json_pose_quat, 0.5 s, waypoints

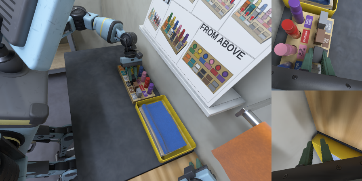R 656 -385 866, 62 49 -61, -71 0 -71, 20. L 577 110 874, 0 -49 -87, -100 0 1, 19. Base. Camera 348 -407 1440, 29 58 -77, 93 -35 9
{"right": {"position": [0.656, -0.385, 0.866], "rotation": [0.429, -0.700, 0.563, -0.095], "gripper": 0.020}, "left": {"position": [0.577, 0.110, 0.874], "rotation": [0.180, 0.686, -0.682, 0.176], "gripper": 0.019}, "base": [0.000, 0.000, 0.000]}

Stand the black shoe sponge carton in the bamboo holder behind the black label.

{"left": {"position": [0.577, 0.110, 0.865], "gripper": 0.016}}
